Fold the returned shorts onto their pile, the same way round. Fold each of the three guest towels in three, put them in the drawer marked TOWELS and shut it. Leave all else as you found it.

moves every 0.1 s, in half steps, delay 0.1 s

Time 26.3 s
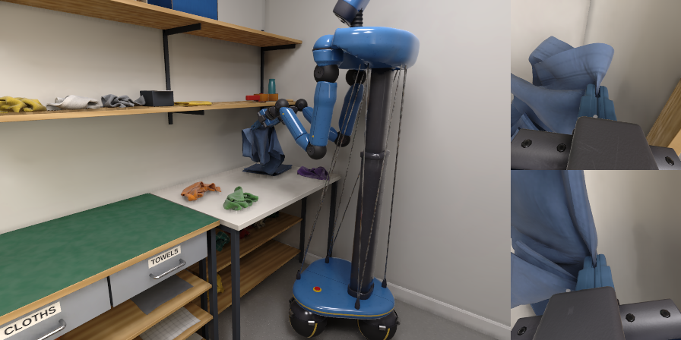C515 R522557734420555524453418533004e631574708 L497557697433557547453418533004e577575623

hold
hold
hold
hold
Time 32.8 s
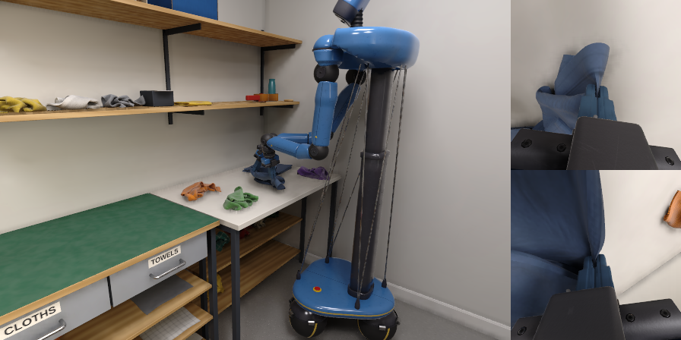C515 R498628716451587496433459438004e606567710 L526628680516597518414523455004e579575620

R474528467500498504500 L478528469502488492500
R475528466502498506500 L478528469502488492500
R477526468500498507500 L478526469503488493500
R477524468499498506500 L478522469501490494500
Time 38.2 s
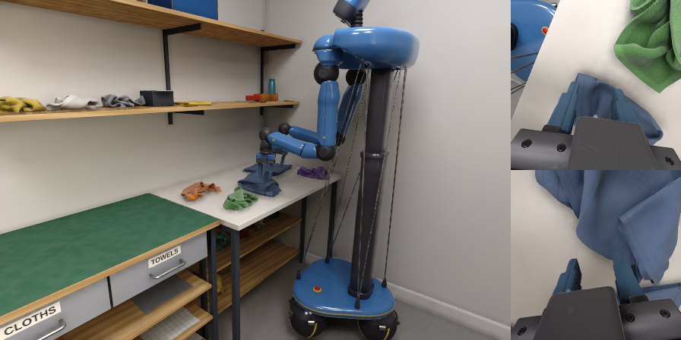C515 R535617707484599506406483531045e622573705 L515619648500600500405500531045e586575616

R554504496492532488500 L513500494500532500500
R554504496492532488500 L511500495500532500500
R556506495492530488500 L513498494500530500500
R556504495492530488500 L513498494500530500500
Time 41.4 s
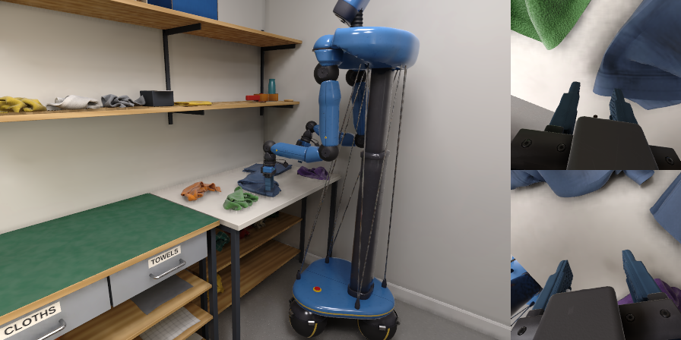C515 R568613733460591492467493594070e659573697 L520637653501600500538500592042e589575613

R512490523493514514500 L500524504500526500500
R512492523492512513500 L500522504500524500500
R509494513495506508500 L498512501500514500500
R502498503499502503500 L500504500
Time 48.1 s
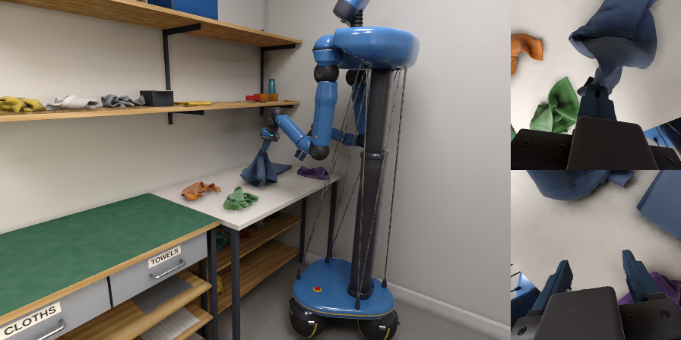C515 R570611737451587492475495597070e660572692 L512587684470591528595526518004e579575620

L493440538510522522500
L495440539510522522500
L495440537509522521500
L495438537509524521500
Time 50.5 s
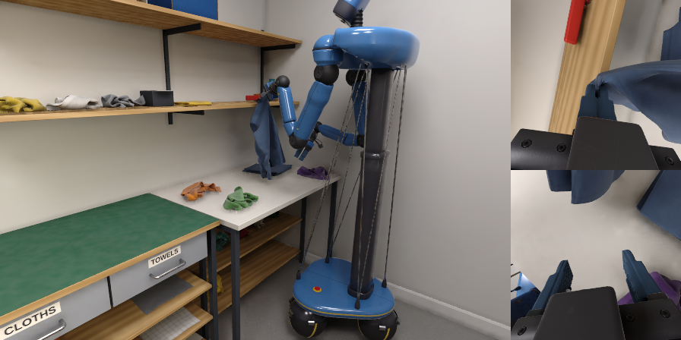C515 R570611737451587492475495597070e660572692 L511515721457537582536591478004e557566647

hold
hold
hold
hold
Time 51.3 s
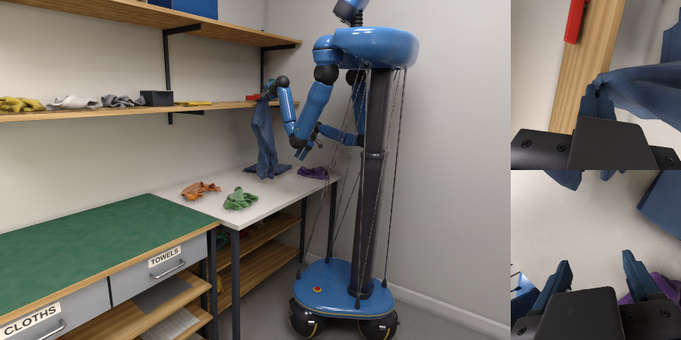C515 R570611737451587492475495597070e660572692 L511516721457537582537590478004e557566647

hold
hold
hold
hold
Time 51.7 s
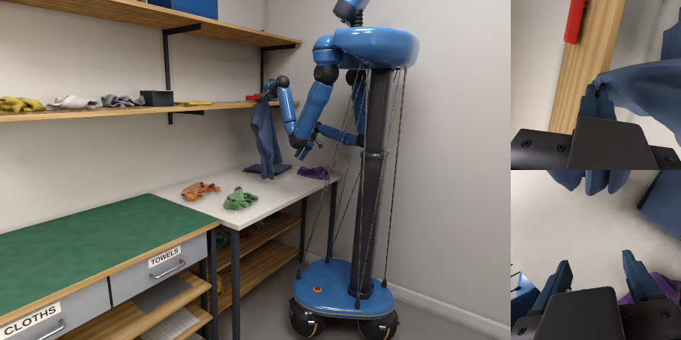C515 R570611737451587492475496597070e660572692 L511516721457537582537590478004e557566647

hold
hold
hold
hold
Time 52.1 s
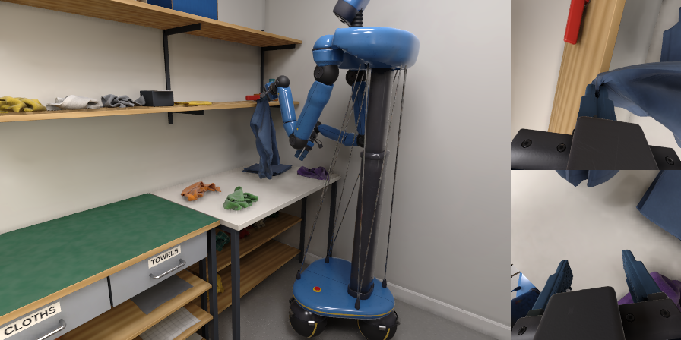C515 R570611737451587491475496597070e660572692 L511516721457537582537590478004e557566647

hold
hold
hold
hold
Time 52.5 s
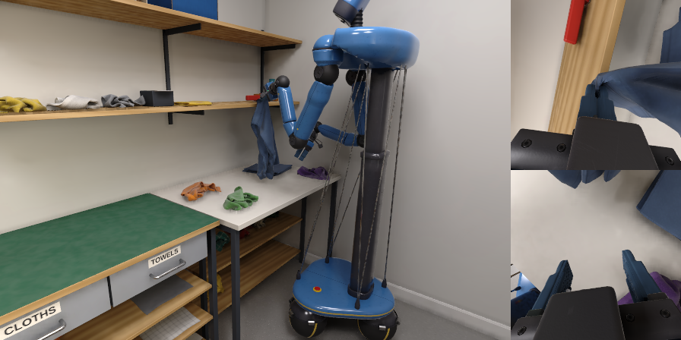C515 R570611737451587492475496597070e660572692 L511516721457537582537590478004e557566647

hold
hold
hold
hold
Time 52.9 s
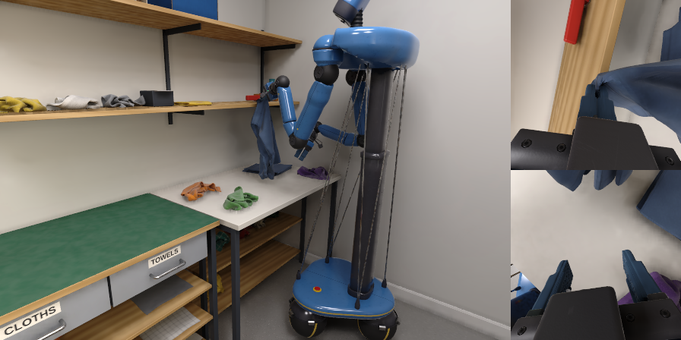C515 R570611737451587492475496597070e660572692 L511516721457537582537590478004e557566647

hold
hold
hold
hold
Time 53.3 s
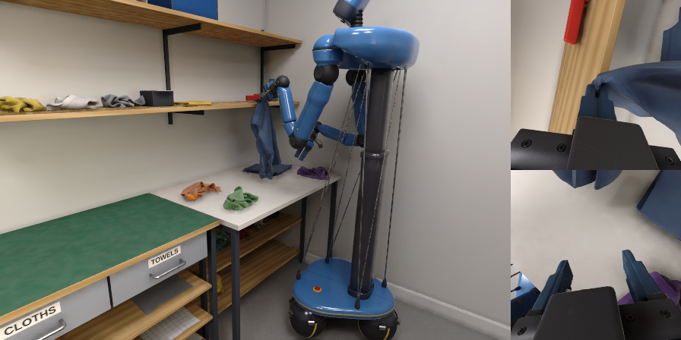C515 R570611737451587492475496597070e660572692 L511516721457537582537590478004e557566647

hold
hold
hold
hold
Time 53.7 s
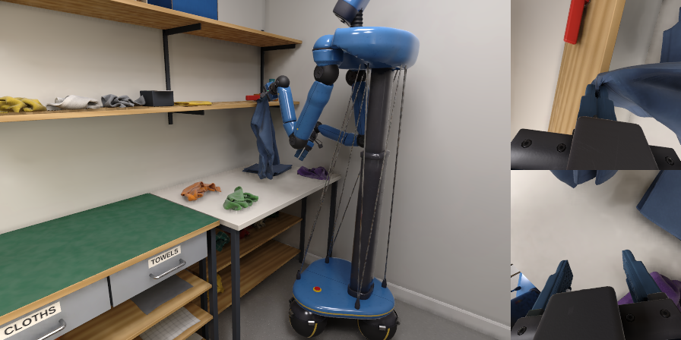C515 R570611737451587491475496597070e660572692 L511516721457537582537590478004e557566647

hold
hold
hold
hold
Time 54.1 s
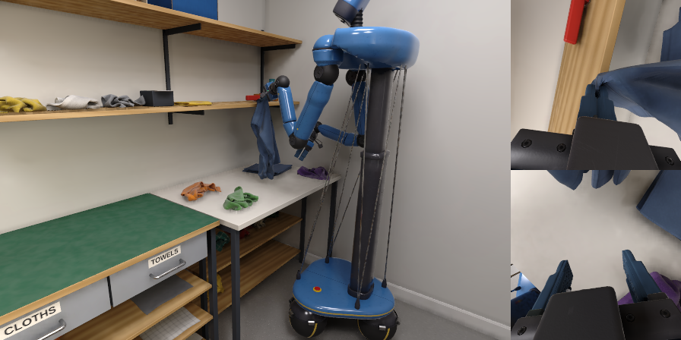C515 R570611737451587492475496597070e660572692 L511516721457537582537590478004e557566647

hold
hold
hold
hold
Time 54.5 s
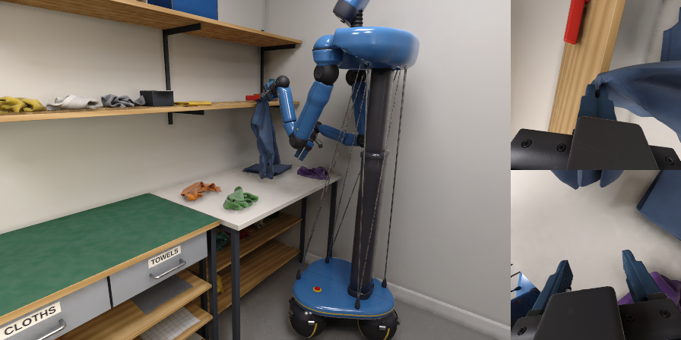C515 R570611737451587492475496597070e660572692 L511516721457537582537590478004e557566647

hold
hold
hold
hold
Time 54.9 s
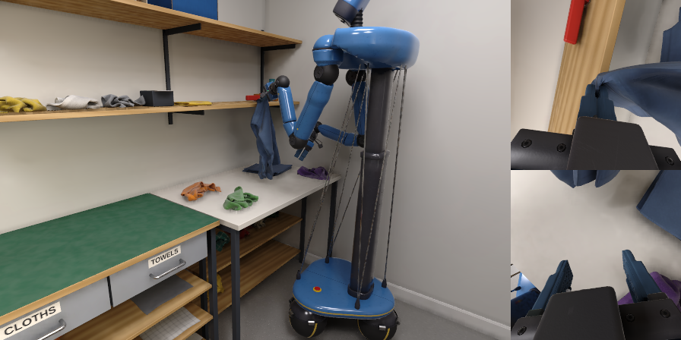C515 R570611737451587492475496597070e660572692 L511516721457537582537590478004e557566647

hold
hold
hold
hold
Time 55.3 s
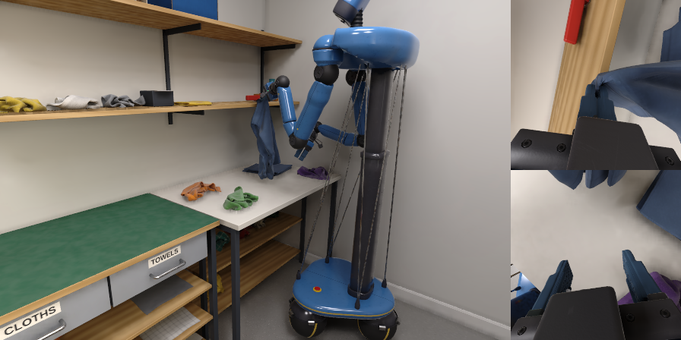C515 R570611737451587492475495597070e660572692 L511516721457537582537590478004e557566647

hold
hold
hold
hold
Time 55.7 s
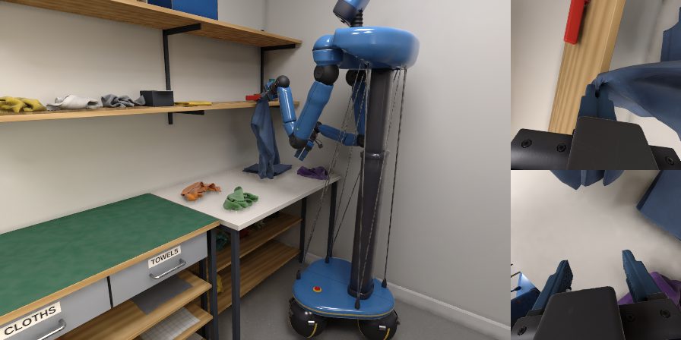C515 R570611737451587492475496597070e660572692 L511516721457537582537590478004e557566647

hold
hold
hold
hold
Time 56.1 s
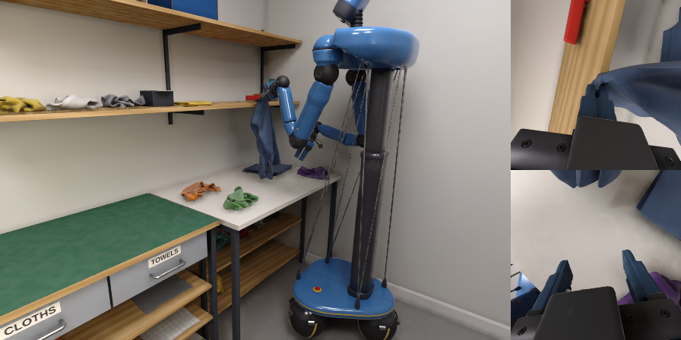C515 R570611737451587492475496597070e660572692 L511516721457537582537590478004e557566647

hold
hold
hold
hold
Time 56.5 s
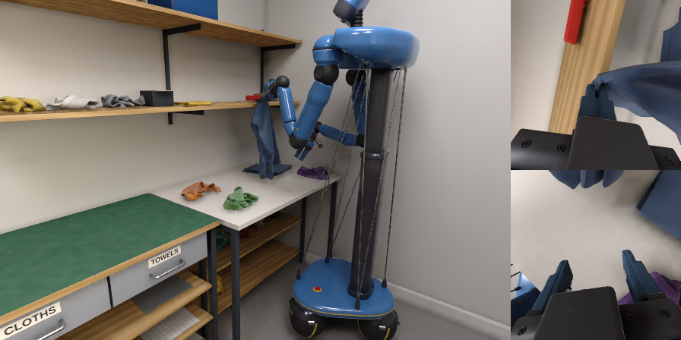C515 R570611737451587492475496597070e660572692 L511516721457537582537590478004e557566647

hold
hold
hold
hold
hold
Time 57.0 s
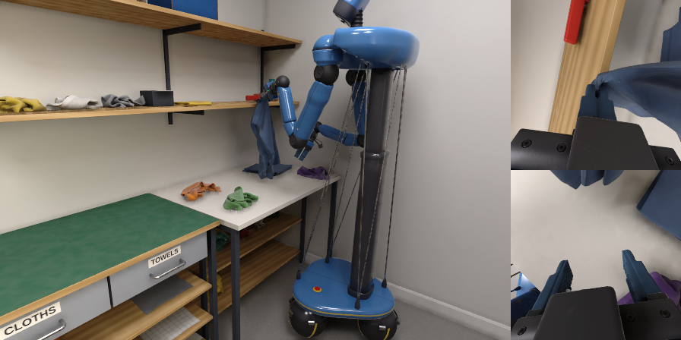C515 R570611737451587492475496597070e660572692 L511516721457537582537590478004e557566647

hold
hold
hold
hold
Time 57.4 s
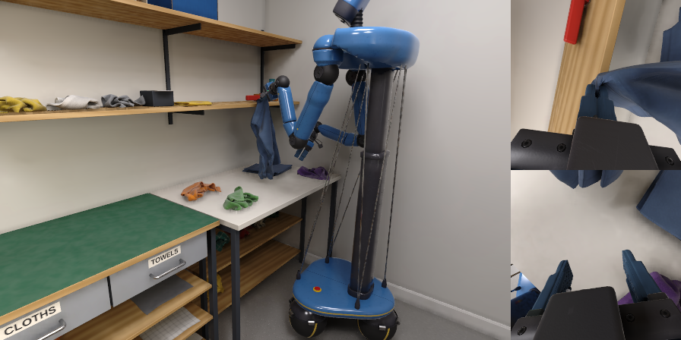C515 R570611737451587492475496597070e660572692 L511516721457537582537590478004e557566647

R485500495499506513496
R470500491496512524500
R466500488495512529500
R467500490495514529500
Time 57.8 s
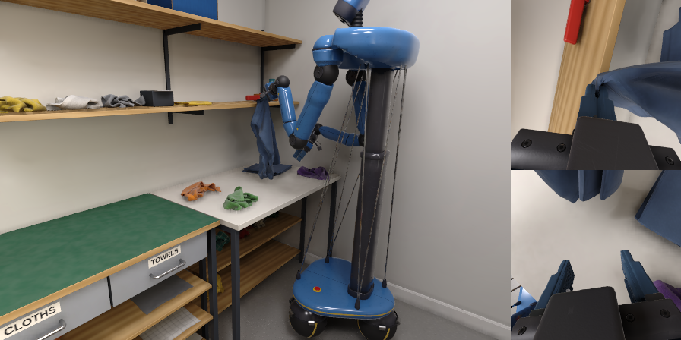C515 R566611736441580493481495598066e663572691 L511516721457537582537590478004e557567647

R467500490497514528500
R466498491497514528500
R467500490495514529500
R468498492496512531500
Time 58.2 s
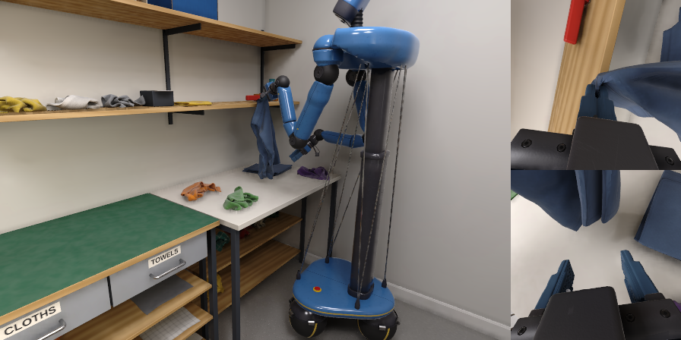C515 R558611734424565498493495600066e667570689 L511516721457537582536590478004e557566647

R468498492495512529500
R468498492495514529500
R469498489497514528500
R470498491497512525500
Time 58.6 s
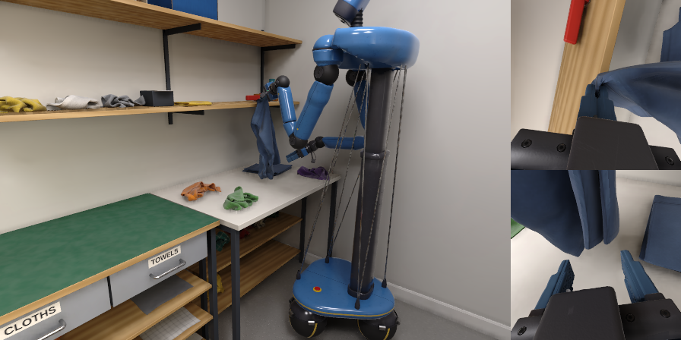C515 R551611732412547504504498600066e671569690 L511516721457537582537590478004e557566647

R470500498498508518500
R468502502
R466502503500500500500
R466502503
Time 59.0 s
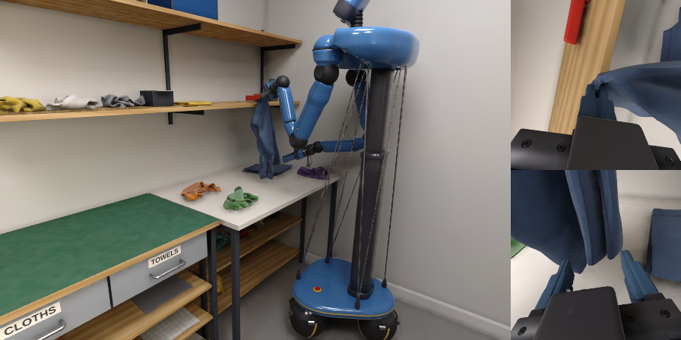C515 R544612731408537508509500600066e670570694 L511516721457537582536590478004e557566647

R468502502
R468502502
R468502502
R471502502
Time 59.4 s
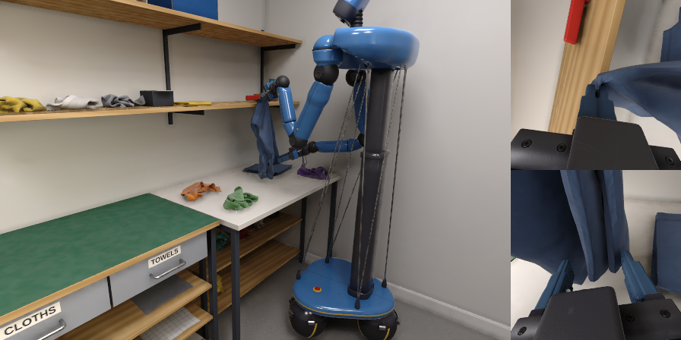C515 R536612732408538508509500600066e664572698 L511516721457537582537590478004e557566647

R482500502
hold
hold
hold
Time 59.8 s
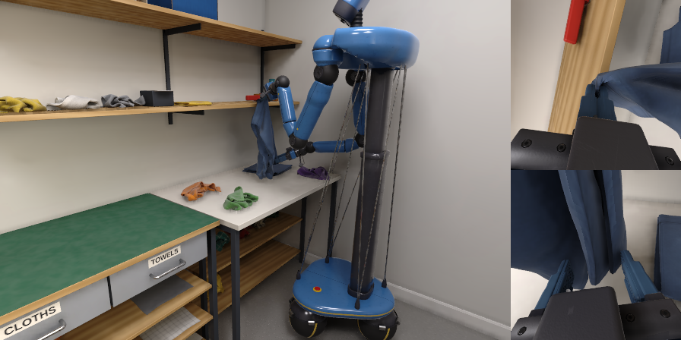C515 R533613732408538508509500600066e660573700 L511516721457537582537590478004e557566647

hold
R500500500
hold
hold
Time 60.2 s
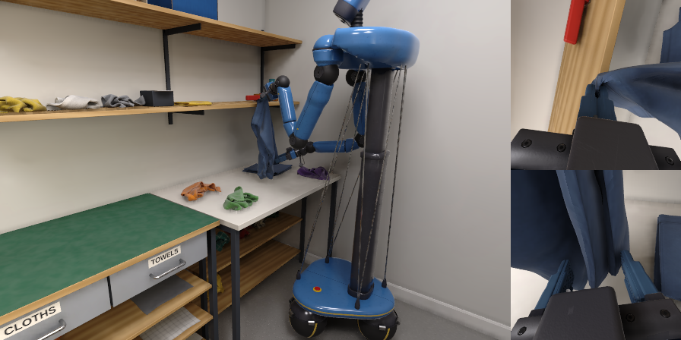C515 R533613732408538508509500600066e660573700 L511516721457537582536590478004e557566647

hold
hold
hold
hold
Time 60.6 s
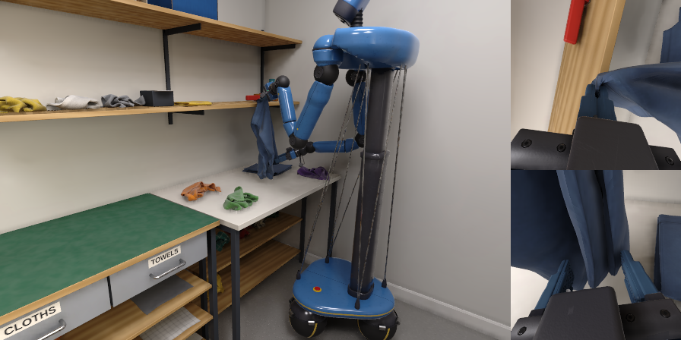C515 R533613732408538508509500600066e660573700 L511516721457537582537590478004e557566647

hold
hold
hold
hold
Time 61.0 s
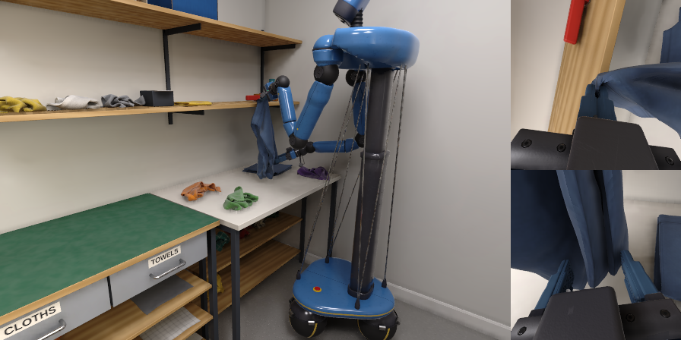C515 R533613732408538508509500600066e660573700 L511516721457537582537590478004e557566647

hold
hold
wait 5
R497498509
R492498517
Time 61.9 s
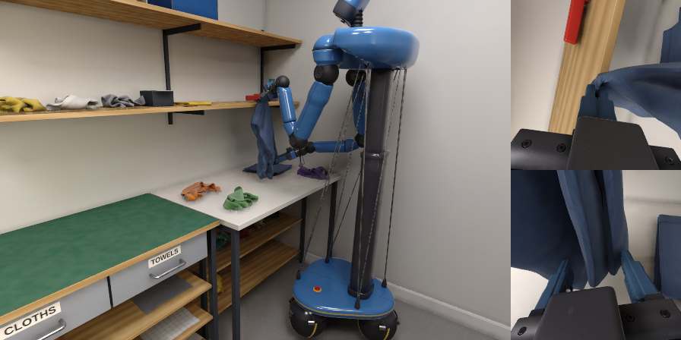C515 R533613732408538508509500600066e660573700 L511516721457537582536590478004e557566647

R485500514
R483500506
R487500501
hold
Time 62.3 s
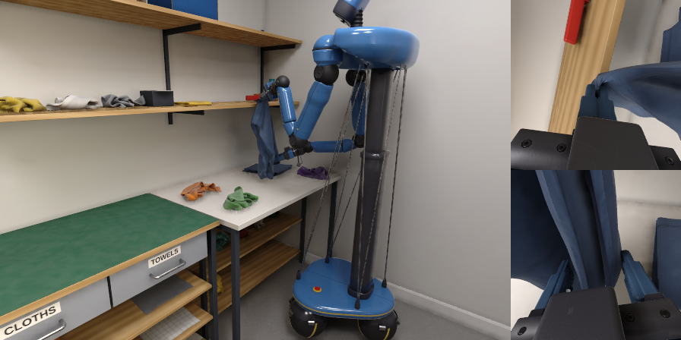C515 R529613735408538508509500600066e657574701 L511516721457537582537590478004e557566647

hold
hold
hold
hold
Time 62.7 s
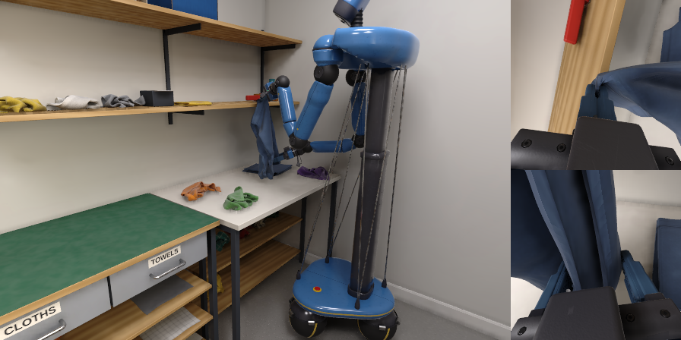C515 R529613735408538508509500600066e656574701 L511516721457537582536590478004e557566647

hold
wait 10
R500498500500500500460
R500498500500500500460
R500498500500500500460
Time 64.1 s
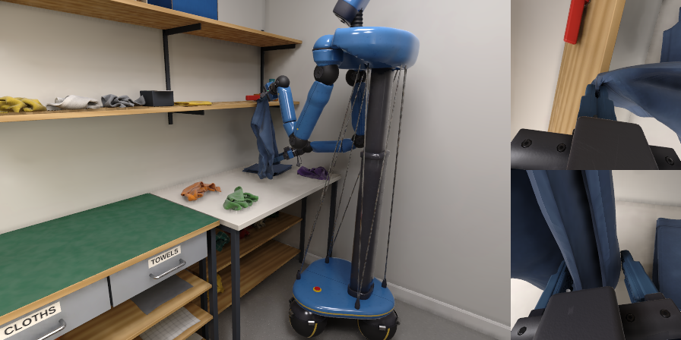C515 R529613735408538508509500600066e656574701 L511516721457537582536590478004e557566647

R502500499
R502500499500500500490
R502500499500500500490
R500498500500500500490
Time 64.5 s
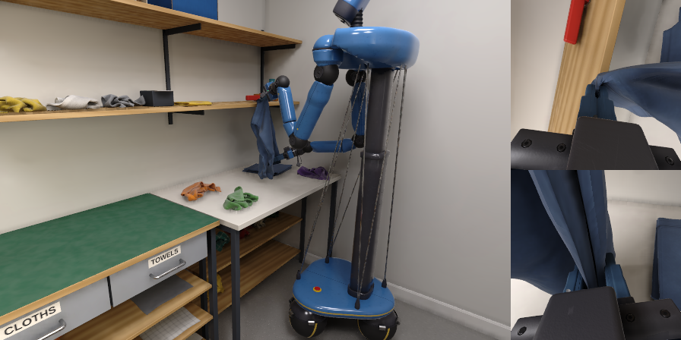C515 R529613735408538508509500600026e656574701 L511516721457537582537590478004e557566647

R500498500500500500490
R500500500500500500490
R500500500500500500492
R500498500500500500492
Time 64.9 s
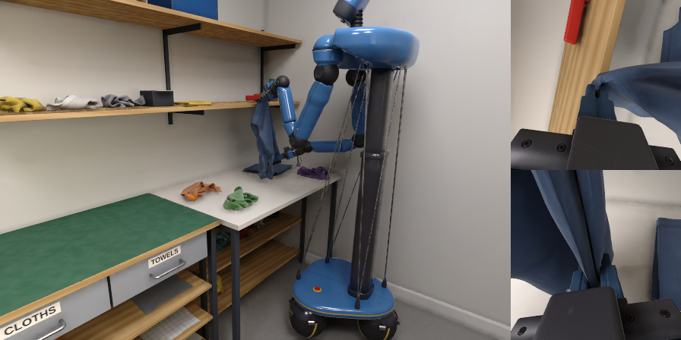C515 R529613735408538508509500600014e656574701 L511516721457537582537590478004e557566647

hold
R502500499
hold
hold
hold
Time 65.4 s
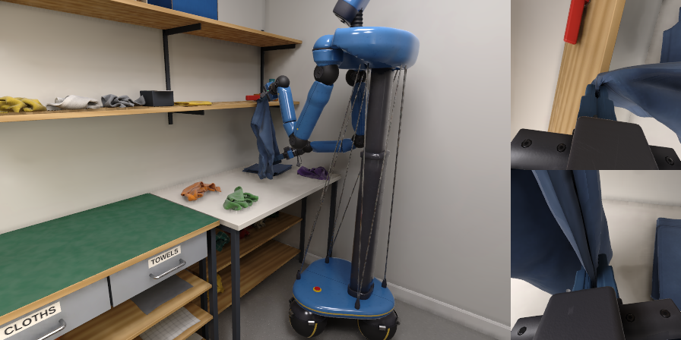C515 R529613735408538508509500600009e656574701 L511516721457537582537590478004e557566647

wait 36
R511494510508498495500 L487506487497500499500
R520490520517494489500 L473516477494500499500
R523488521518494488500 L467520471493498500500
R523486521518494488500 L469520470491498501500
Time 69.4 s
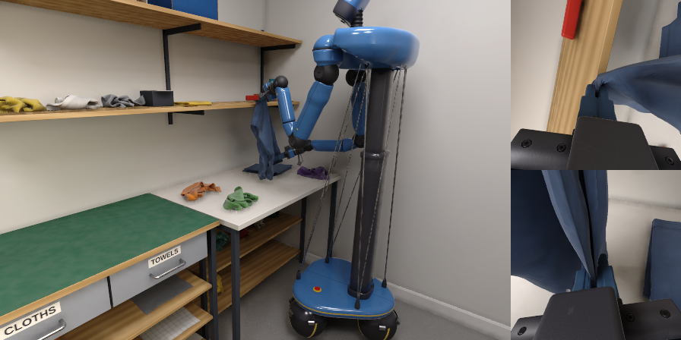C515 R532612737409541508506494600009e657574700 L508518718457540581537590476004e556567646

R523486521518494488500 L470520472492498498500
R521486522518494488500 L471520474492498498500
R521488522520494487500 L471520474492498498500
R523486521520494487500 L468522473490498499500
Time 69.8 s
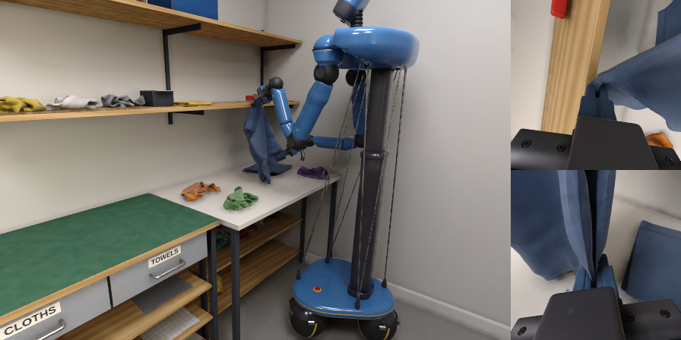C515 R536609742413548511500479598009e658574698 L501522712456545578538588471004e554567642

R524476522519494485500 L468530473490496499500
R525466524519494485500 L469538475490496499500
R527462523522494486500 L472542475490498499500
R526462521522494486500 L472540475490498499500
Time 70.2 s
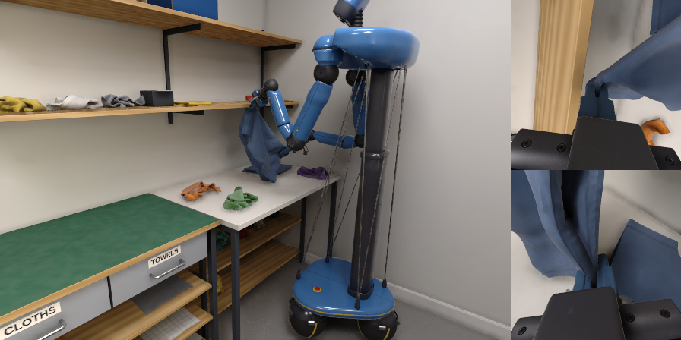C515 R542604747418556514493465593009e658573697 L494529706455551573540585465004e553568639

R524462522522494486500 L469540475492498498500
R525462524522494486500 L469540475492498498500
R525462524522492486500 L469542475490498499500
R524462522522492486500 L472542475490498499500
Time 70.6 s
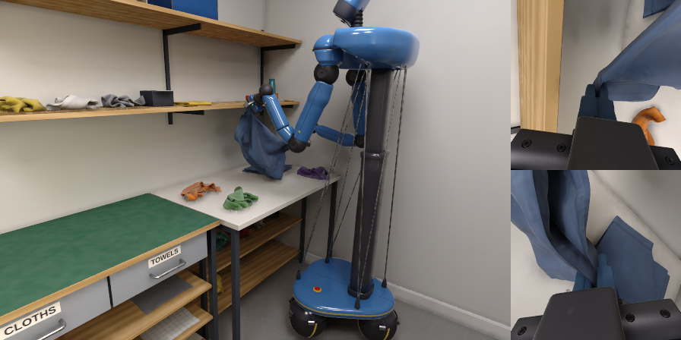C515 R548596752424562521483451586009e658573696 L487539701455557569541582460004e554569635

R517462515520494487500 L479542483490496499500
R510460508518496488500 L486542490490496499500
R507458507518494488500 L490542492493498500500
R507458507518494488500 L492544491493498500500
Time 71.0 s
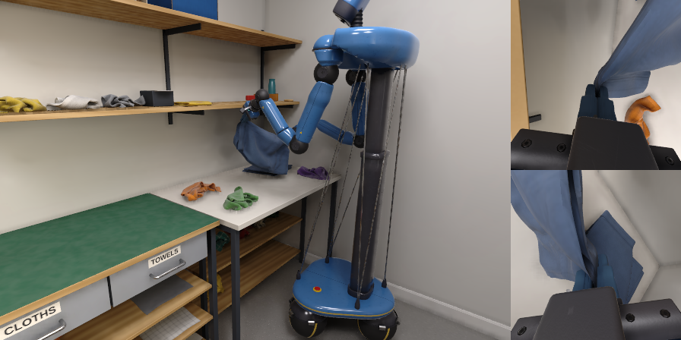C515 R551587756429566527474441576009e656574697 L482549697454562563543578454004e556570632

R506460506517494489500 L490542492492498498500
R506460506516494487500 L490542492492498498500
R505458508518496488500 L489544490493498500500
R507458507518496488500 L489544490493498500500
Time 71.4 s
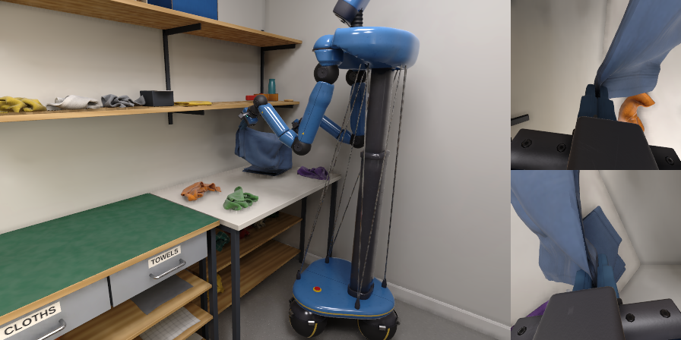C515 R553578757434568532464434566009e652574701 L480558695454566559544575450004e559571630

R507458507517494489500 L490542492492498498500
R506462506515494490500 L492538491492498498500
R504476502510496493500 L497524495
L499508498498500501500
